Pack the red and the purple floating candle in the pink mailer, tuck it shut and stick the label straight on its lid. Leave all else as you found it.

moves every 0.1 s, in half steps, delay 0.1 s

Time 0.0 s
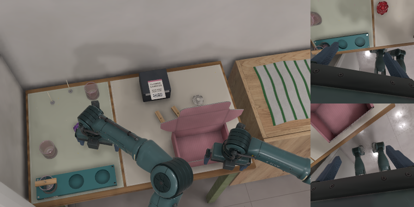C563 R563788341500600499598500482110e630738308 L458784357500600500598500482110e514712310

hold
R500496500 L500496500
R500486500e500486500 L500486500e500486500
R500472500e500472500 L500472500e500470500
R500460500e500460500 L500460500e500460500
R500452500e498456499 L500452500e501458498
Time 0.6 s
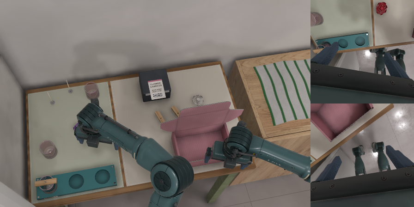C563 R563785341500600499598500482110e630735308 L458781357500600500598500482110e514708309

R500450500e498454499 L500448500e500458497
R500454500e500458500 L500454500e501458498
R500460500e500460500 L500460500e500458500
R500460500e500460500 L500462500e500460500
R500464500e500462500 L500464500e500462500
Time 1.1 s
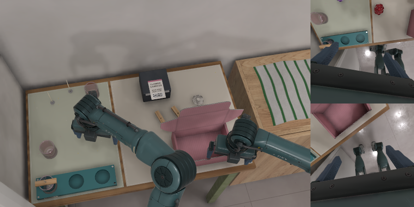C563 R563771341500600499598500482110e630723308 L458767357500600500598500482110e514697309

R500462500e500462500 L500462500e500462500
R500462500e500462500 L500462500e500462500
R500462500e500462500 L500462500e500462500
R500462500e500462500 L500462500e500462500
R500464500e500462500 L500464500e500462500
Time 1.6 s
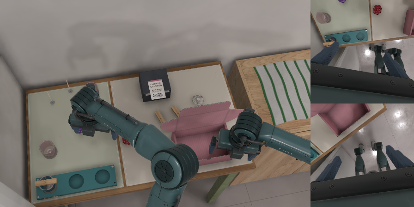C563 R563761341500600499598500482110e630713308 L458758357500600500598500482110e514687309

R500462500e500462500 L500464500e500462500
R500466500e502464501 L500466500e500462503
R500476500e503468503 L500476500e499466504
hold
hold
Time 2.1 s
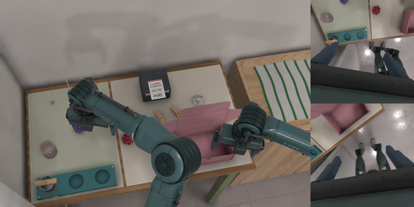C563 R563752341499600499598500482110e630703308 L459749357500600500598500482110e514676309

hold
hold
hold
B500500501
B502499508
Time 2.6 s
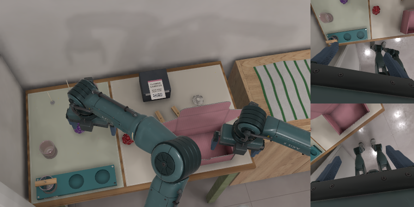C563 R563752341499600499598500482110e630703308 L458749357500600500598500482110e514676310

B506497521
B511495537
B514494551
B517493561
B519493568
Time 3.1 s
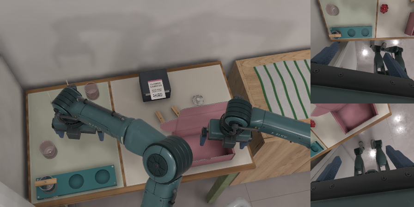C563 R553752347500600499600500495110e625703320 L447749349500600500600500495110e509676309

B521492571
B520492571
R500500500 B519493568
B517494560
B514495549
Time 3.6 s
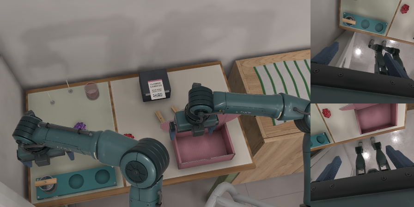C563 R532752354500600499598500519110e607703347 L429749332500600500598500519110e497676307

B510496535
L502498499 B505497521
hold
hold
hold
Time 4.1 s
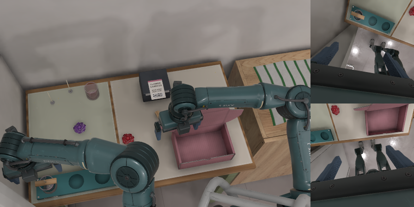C563 R521752356500600499595500530110e596703358 L421749321500600500595500530110e492676305

hold
E499500
E486505
E459513
E425524
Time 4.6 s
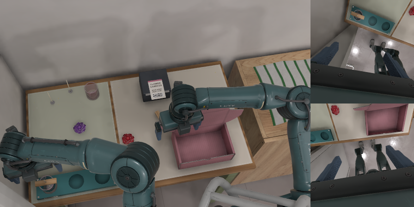C563 R522752355500600499595500530110e596703357 L422749322500600500595500530110e493676305

E397534
E382539
E386537
E408530
E443519
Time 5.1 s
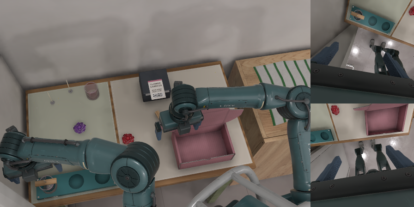C563 R522752355500600499595500530110e596703358 L422749322500600500595500530110e493676305

hold
hold
hold
hold
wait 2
L497504505501492498500
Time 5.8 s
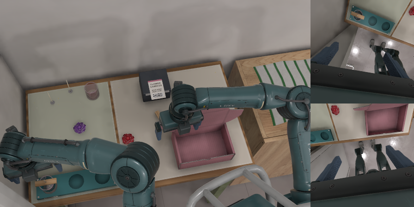C563 R522752355500600499595500530110e596703358 L422749322500600500595500530110e493676305

L497510512504482497500
L493516519504470495500
L490522529508458493500
L488530539509444491500e473524518
L484538546510432489500e472528522
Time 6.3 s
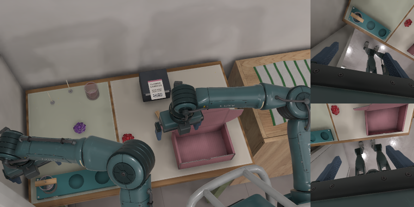C563 R522752355500600499595500530110e596703358 L420752326504600504587495549110e490679308

L483542554512422488500e474534525
L482544560513414491497e482536527
L479546565515412492500e487538527
L477548569520412492500e489540526
R499504497495506502500 L473550574521412493500e492542525
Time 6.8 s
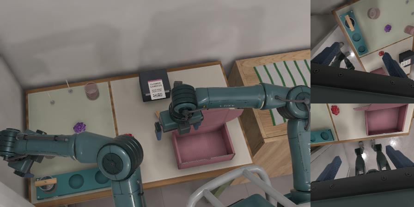C563 R522752355500600499595500530110e596703358 L416763341505598519531481593107e483688315

R496506494489512504500 L470552579525414494500e495542524
R492510489481520506500 L465554585533416496500e498542523
R489514486473530509497 L461558592538418499496e497548525
R485518481464540509500 L457562601544424501500e497554525
R480518477456548512497 L456566612547430508500e497564525
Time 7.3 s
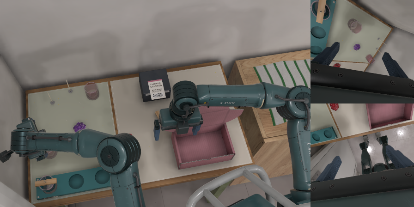C563 R520754353495599486599507514108e598706359 L407778363486590541455457578103e482701321

R476520477448556510500 L456566617550442516500e507590530
R471520477442560509500 L462564619549460524497e507614530
R468518480443560508500 L462558610537488538500e506632521
R466514483444560506496 L459546593521510553500
R462514486440560504500 L463530567503528566500
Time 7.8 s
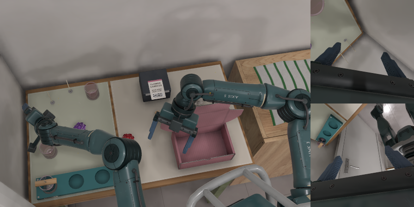C563 R514759348473584453593510464105e604720363 L397794390455566560437429531100e481727328

R461514490438560503500 L471514541487536576500
R461512494437558501500 L491504531475540579500
R459510498438558499497 L512500526470542579497
R458512499436558498500e521548497 L523494520468540578500
R458512504435558497500 L529488514468536578500
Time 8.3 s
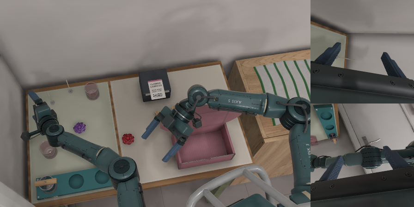C563 R504762345440551439559477423098e611735364 L389800404442537573501411546100e482761323

R457512506436556495500 L533476505471532582500e521580461
R456516508436554495496 L538468494475528583500
R454520502434554494500 L550454480481526584500
R451526496433552492500 L563444466491528582495
R453528495436548491500 L586440466508540566500e492592398
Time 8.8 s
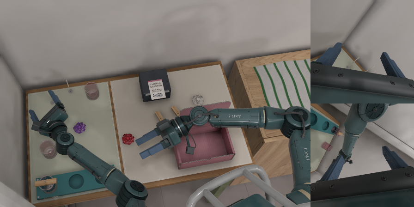C563 R490767346411519459512423437094e614747363 L399794403446513584575461554097e487784311

R459532498438546490497 L603440468520552545500e485568408
R468534507438548490500 L598448477524562519500e471538437
R476538517435550488500 L580462490521572488497
R483544530434552485500 L561476503508578466500
R491546536434554485496 L549486509488576456500
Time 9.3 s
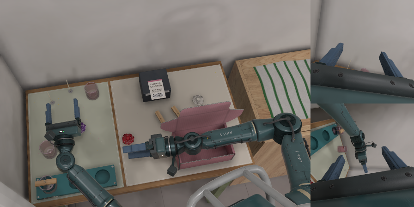C563 R481775347401515493486401494091e608755361 L423781397491486599598481506089e482798292

R499548542435554486500 L544492510468568456500
R502550546435554486500 L540500509451560458497
R506552547435556486500 L535512506435546468500
R509554545437556487497 L526524502423532480500
R512554544437558487500 L515536492415516492500
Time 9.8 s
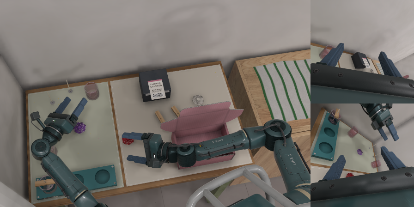C563 R480789358410535527487421561087e602763358 L435780400546510588573439469086e460785297

R512554539437558487500 L504546482412502506497
R514554536439560488500 L495558473417488524500
R516554535441560489497 L490568471424478541500
R519550529444560491500 L488576470441474553500
R521546526447558490500 L486582469456476563497
